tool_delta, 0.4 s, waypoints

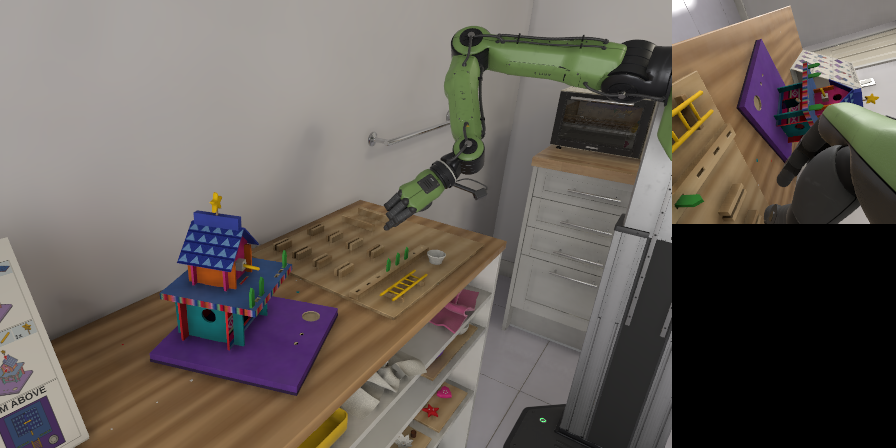R 139 420 995, -55 78 28, -57 -11 -82, 10, tips 15 29 124, 15 64 126, 6 43 75, -10 40 66. Base. Camera 1439, 1 39 92, 100 -3 0

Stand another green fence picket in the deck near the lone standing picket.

R536494546500500500501t500500500i500500499m500501500r500500500 B500500500
